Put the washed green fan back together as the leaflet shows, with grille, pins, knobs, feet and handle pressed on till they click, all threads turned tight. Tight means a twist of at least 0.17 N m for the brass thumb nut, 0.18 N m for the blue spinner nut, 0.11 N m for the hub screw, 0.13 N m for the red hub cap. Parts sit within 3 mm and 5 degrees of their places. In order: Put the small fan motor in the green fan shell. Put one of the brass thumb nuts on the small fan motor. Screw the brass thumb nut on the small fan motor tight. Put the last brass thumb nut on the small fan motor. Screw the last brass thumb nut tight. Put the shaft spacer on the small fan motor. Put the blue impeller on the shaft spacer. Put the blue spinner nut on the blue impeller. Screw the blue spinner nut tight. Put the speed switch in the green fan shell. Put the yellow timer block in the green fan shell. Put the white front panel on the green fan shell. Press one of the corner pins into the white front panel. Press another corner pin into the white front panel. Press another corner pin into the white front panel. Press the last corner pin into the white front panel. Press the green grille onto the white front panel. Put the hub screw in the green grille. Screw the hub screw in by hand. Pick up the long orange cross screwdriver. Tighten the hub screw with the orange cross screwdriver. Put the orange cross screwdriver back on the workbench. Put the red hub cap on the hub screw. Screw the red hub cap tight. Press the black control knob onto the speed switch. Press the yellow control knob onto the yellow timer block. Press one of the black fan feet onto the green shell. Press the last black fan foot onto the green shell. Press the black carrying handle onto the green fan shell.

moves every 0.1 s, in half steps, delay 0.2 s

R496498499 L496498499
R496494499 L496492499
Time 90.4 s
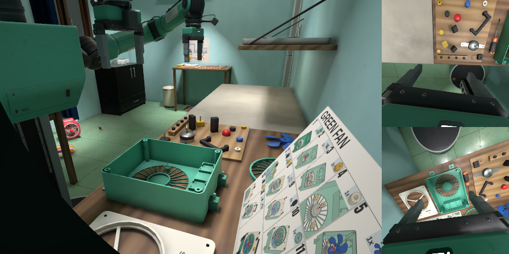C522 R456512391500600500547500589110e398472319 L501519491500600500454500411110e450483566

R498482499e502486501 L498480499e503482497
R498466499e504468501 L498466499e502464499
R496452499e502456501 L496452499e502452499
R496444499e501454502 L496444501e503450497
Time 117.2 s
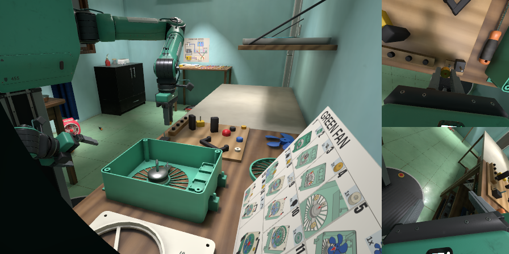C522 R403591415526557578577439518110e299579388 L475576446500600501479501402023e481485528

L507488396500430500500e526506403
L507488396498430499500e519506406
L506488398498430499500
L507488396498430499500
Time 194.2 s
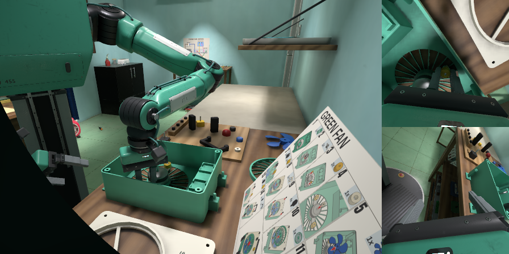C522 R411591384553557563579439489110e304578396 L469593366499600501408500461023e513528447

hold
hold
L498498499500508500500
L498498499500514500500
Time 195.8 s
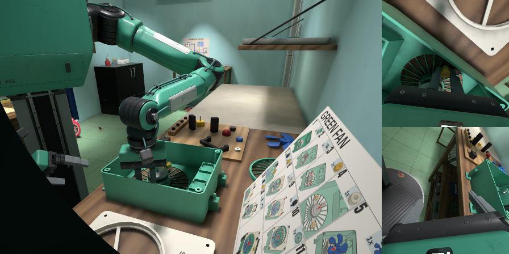C522 R411591384553557563579439489110e304578396 L469593366500600501401500489022e514526446

L498498499498504499500
hold
hold
L498498501500510500500
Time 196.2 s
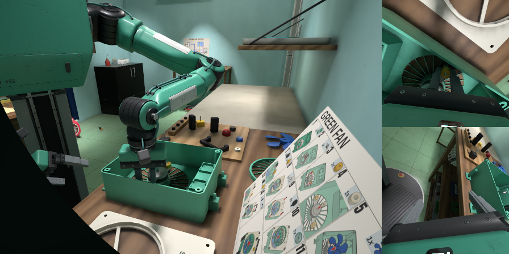C522 R411591384553557563579439489110e304578396 L469593366500600501400500493022e514525446

L498498501500516500500
L498498499500512500500
hold
hold
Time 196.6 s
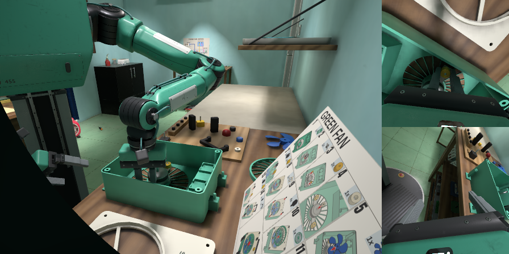C522 R411591384553557563579439489110e304578396 L469593366500600501400500499022e514525446

L498498499500502500511
hold
hold
hold
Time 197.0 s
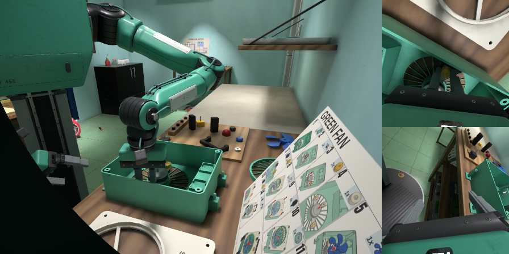C522 R411591384553557563579439489110e304578396 L469593366500600501400500500033e514525445

L499496502
L499484502
L498470501
L498460501
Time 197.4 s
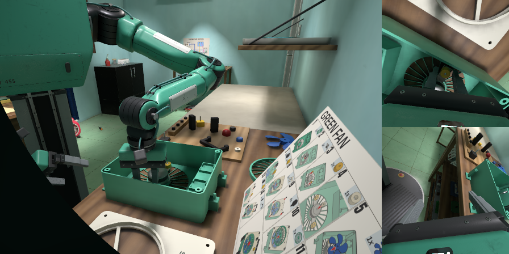C522 R411591384553557563579439489110e304578396 L469591366500600501400500501033e514524445

L498458501
L499470502
hold
hold
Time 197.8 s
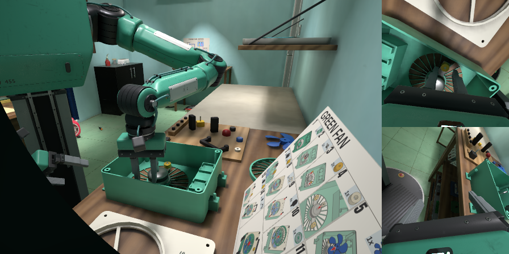C522 R411591384553557563579439489110e304578396 L469584366500600500400500500033e516522445

hold
Le496512501
L498498499e485540510
Le473562516
Le464570517
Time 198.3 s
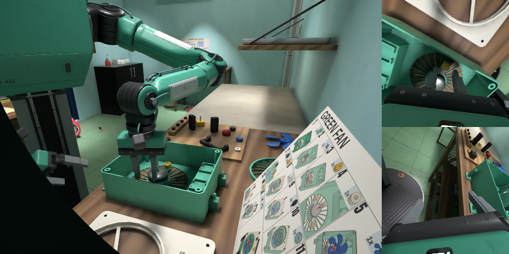C522 R411591384553557563579439489110e304579396 L469584366500600501400500501033e514525446

Le461572514
Le457570513
Le454570510
Le448566507
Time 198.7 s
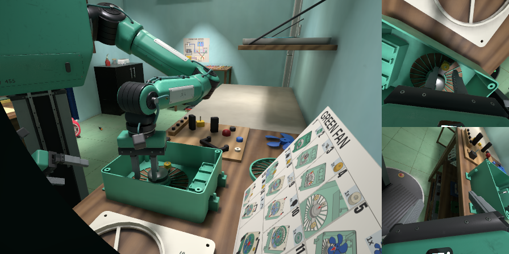C522 R411591384553557563579439489110e304578396 L469584366499600501400499501033e506540450

Le445566506
Le441564503
L498500501e444556500
Le465534499
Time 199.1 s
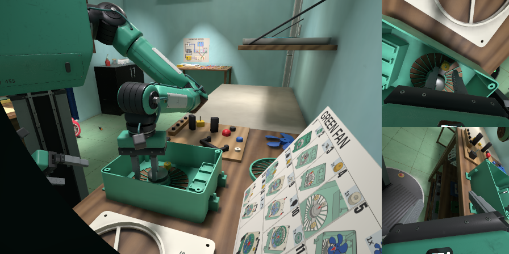C522 R411591384553557563579439489110e304578396 L469584366499600501400499501033e494554451

hold
hold
L499480502e518484496
L505460505500500500505e536464495
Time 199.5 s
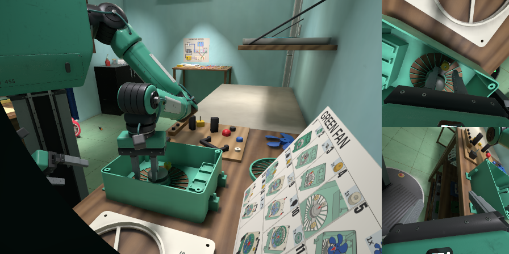C522 R411591384553557563579439489110e304578396 L469584366499600501400499501033e490558451

L524448519500494500500e561440512
L544448537500486500500e577422537
L564464554500474500500e578412566
L574484563500464500500e564414585
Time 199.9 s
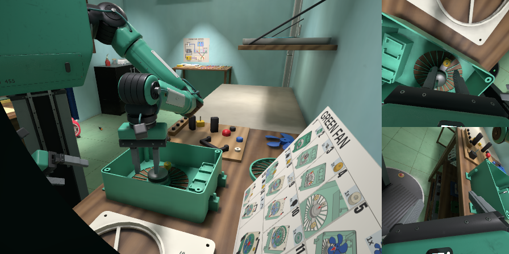C522 R411591384553556563578439489110e304578396 L474575370500600501400500496038e501547454

L580496567500460500500e540436591
L580498567499460502500e519458592
L580498567499458502500e507466589
L580498567500458500500e503464582
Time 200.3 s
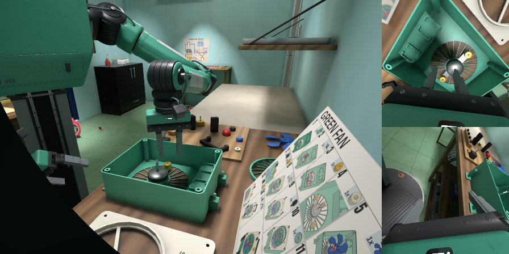C522 R411591384553557563579439489110e304578396 L488573382500600500404500472038e511533473

L580500565501460498500
L580500565501460498500
L578498564500458500500
L578498566500458500500
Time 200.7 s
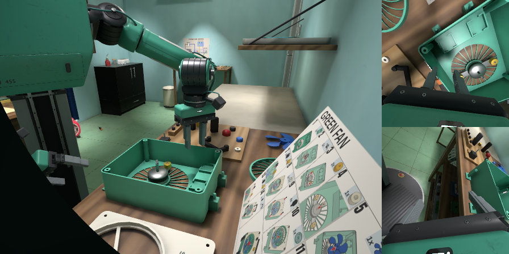C522 R411591384553557563579439489110e304578396 L508573398500600500419500441038e511525490

L578498566501460498500
L580498565501460498500
L580500565500458500500
L576504564500460500500
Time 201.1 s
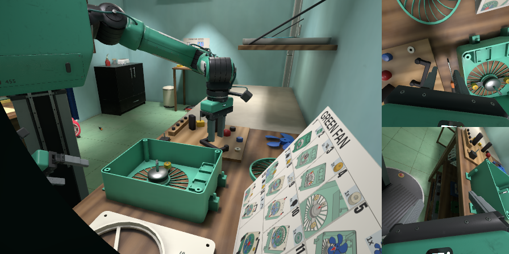C522 R411591384553557563579439489110e304578396 L523573410500600500438500422038e510515503

L568526557501464498500
L556548546501470498500
L532556527501482498500
L511550511
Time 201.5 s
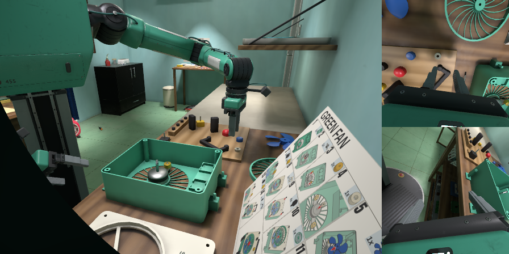C522 R411591384553557563579439489110e304578396 L539577423500600500462500407038e508510510

L499530502
L498512499
hold
hold
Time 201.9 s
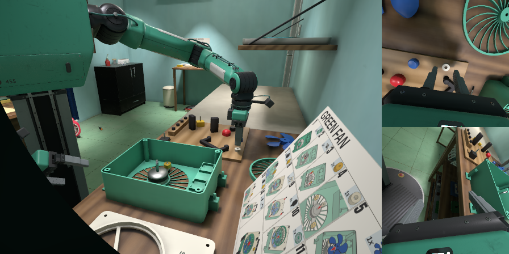C522 R411591384553557563579439489110e304578396 L542587425500600500467500406038e507513509

hold
hold
hold
L496496499
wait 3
L496512499
L496528499499500502500
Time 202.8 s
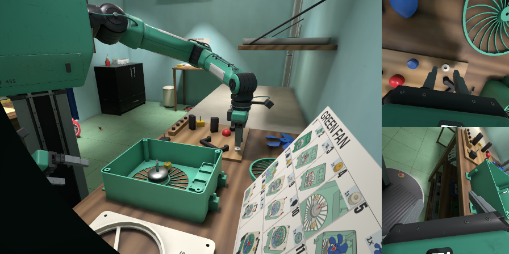C522 R411591384553557563579439489110e304578396 L542587425501600500467500406038e507513509

L496534501
L498528501
L498516501
L498504499
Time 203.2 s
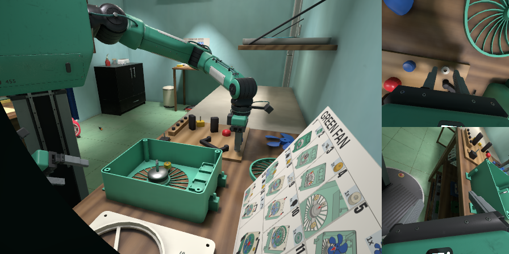C522 R411591384553557563579439489110e304578396 L542593425499600500467500406038e507516508

hold
L498496499500500500462
hold
hold
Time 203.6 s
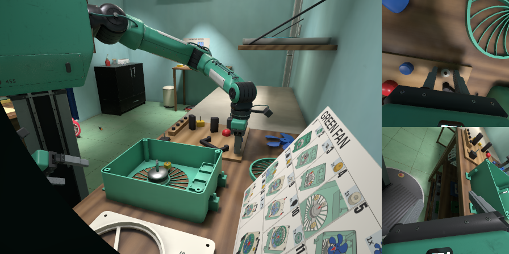C522 R411591384553557563579439489110e304578396 L542594425500600500467500406035e507517508

hold
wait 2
L492480498
L483460495
L457448484
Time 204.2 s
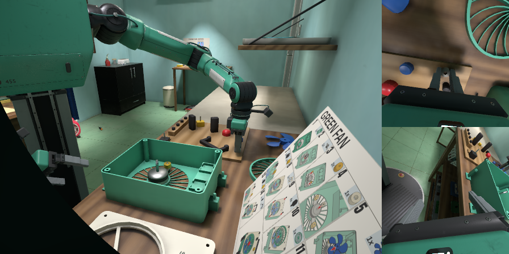C522 R411591384553557563579439489110e304578396 L542594425499600500467500406020e507516508

L429446471
L414448465
L409450461500500500500
L407452461
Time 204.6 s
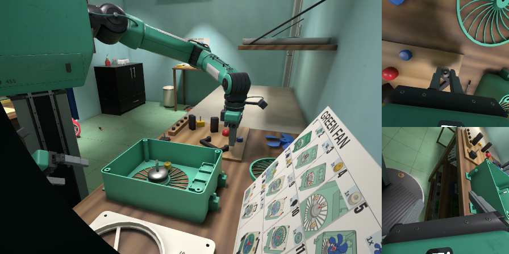C522 R411591384553557563579439489110e304578396 L531583421500600500467500406020e507514509

L407454461
L406458458
L407462453
L409476445
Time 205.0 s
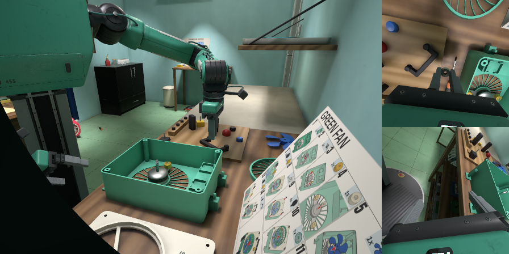C522 R411591384553557563579439489110e304578396 L512573412500600500467500406020e508518503

L411488437
L415498430
L418504426e504544400
L419508425e511520397
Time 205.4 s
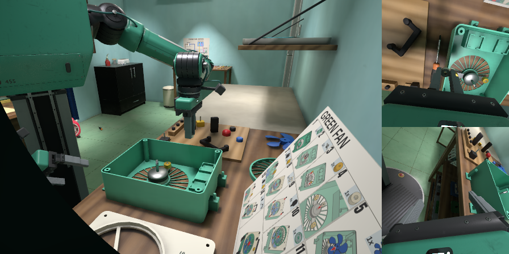C522 R411591384553557563579439489110e304578396 L493569400500600500467500406020e508531487

L424512428e507514403
L442522447e496520431
L465528470
L483520487
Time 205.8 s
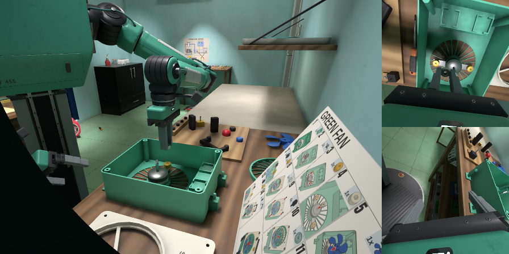C522 R411591384553557563579439489110e304578396 L477572384500600500467500406020e509536467

L493508496
hold
hold
hold
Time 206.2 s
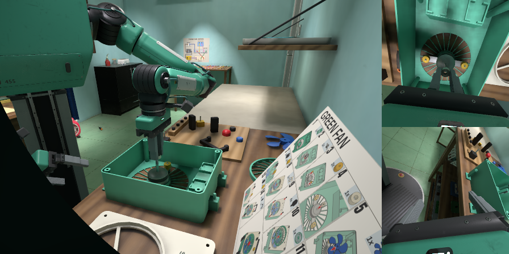C522 R411591384553557563579439489110e304578396 L474576381500600500467500406020e508538465

L498502499
L496506499502500501500
L496508499
L498508499
L498508501
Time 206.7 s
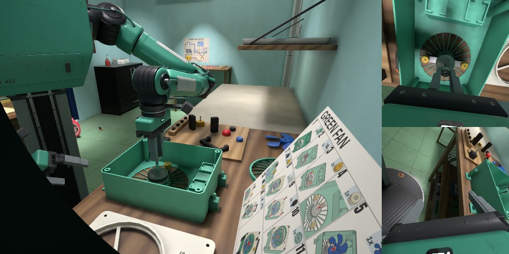C522 R411591384553557563579439489110e304578396 L474577381499600501467501406020e508538465

L498508501
L498510499
L498510499
L498510501
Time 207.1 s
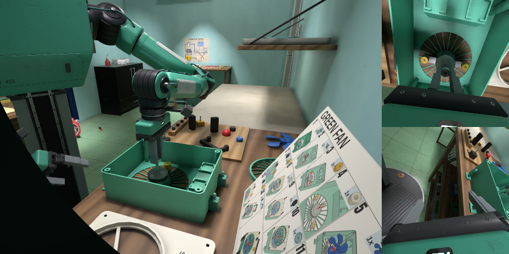C522 R411591384553557563579439489110e304578396 L474579381499600501467501406020e507539465

L498508501
L498508501
L498510499
L498510499
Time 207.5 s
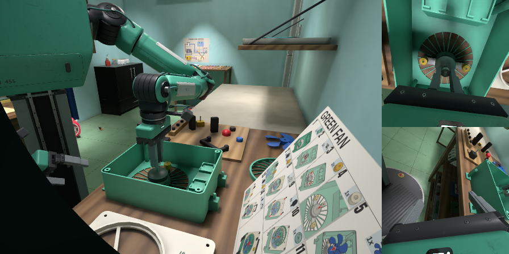C522 R411591384553557563579439489110e304578396 L474581381499600501467501406020e507540466

L498510501
L498510501
L498510499
L498508499
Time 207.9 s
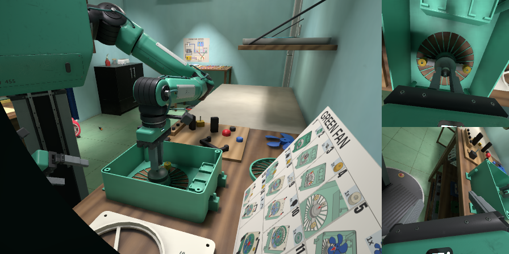C522 R411591384553557563579439489110e304578396 L474584381499600501467501406020e506541467

L498508499
L500510500
L498510501
L498506501
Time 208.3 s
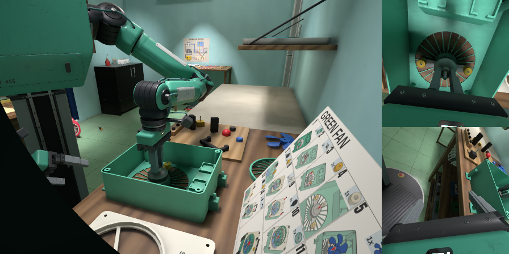C522 R411591384553557563579439489110e304578396 L474586381499600501467501406020e506541467

hold
hold
L498498499
hold
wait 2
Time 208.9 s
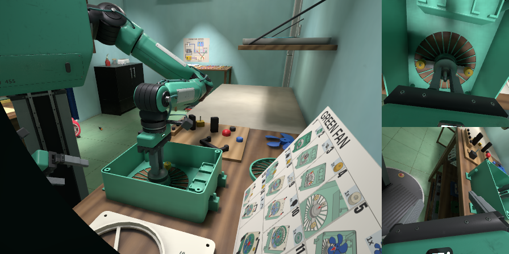C522 R411591384553557563579439489110e304578396 L474587381499600501467501406020e506542467

L498498499498500499511
hold
hold
hold
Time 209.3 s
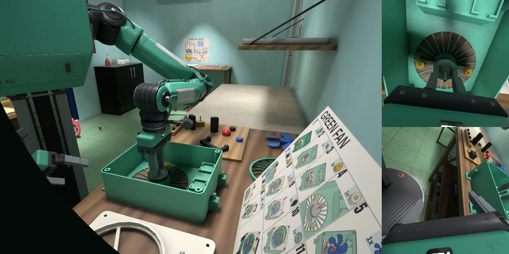C522 R411591384553557563579439489110e304578396 L474587381499600500467500406031e506542467

L498494501
L498484501502500501500
L499468502
L498448501
L498436501e518476488
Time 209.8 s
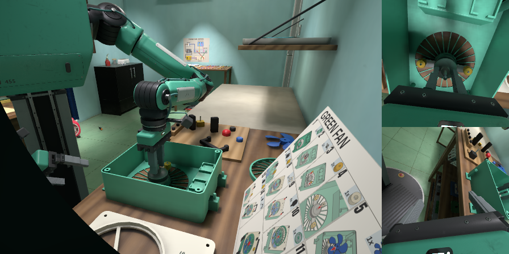C522 R411591384553557563579439489110e304578396 L474583381499600501467501406031e506541466

L498440499e524464486
L498456499e522464487
L498478499e512480493
hold
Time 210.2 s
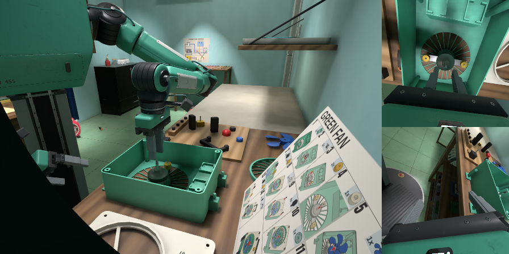C522 R411591384553557563579439489110e304578396 L474572381499600501467500406031e510534464

hold
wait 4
L499500502
hold
hold
